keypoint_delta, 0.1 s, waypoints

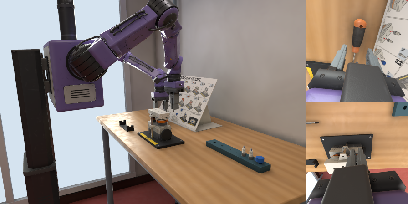R 93 254 1163, 1 100 -1, 55 -1 -84, 8. L 32 346 1447, -1 100 0, 92 1 40, 52. Base. Camera 416, -1 19 98, 100 4 0

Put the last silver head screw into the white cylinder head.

R469497533504501495491501505 L499499500501500499500501500 B499500500
